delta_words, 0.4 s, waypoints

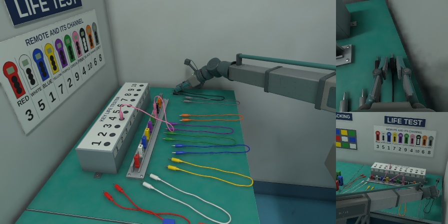R 36 515 1050, -76 57 31, 37 0 93, 20. Base. Camera 538, -2 53 85, 100 4 0

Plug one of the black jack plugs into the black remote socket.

R right 1 down 3 tipaway 0 close 20 B500500500
